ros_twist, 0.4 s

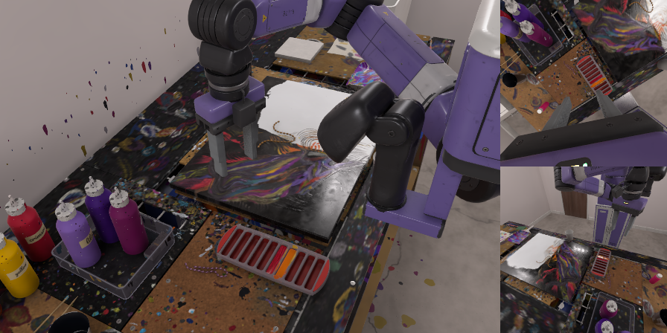R 705 116 348, 0 1 -100, -38 -93 -1, 57. Camera 377 634 880, 37 -64 -67, -89 -46 -5

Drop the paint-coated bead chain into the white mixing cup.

twist: {linear: {x: 0.088, y: -0.210, z: -0.058}, angular: {x: 0.00, y: 0.01, z: -0.52}}
gripper: {position: 0.036}
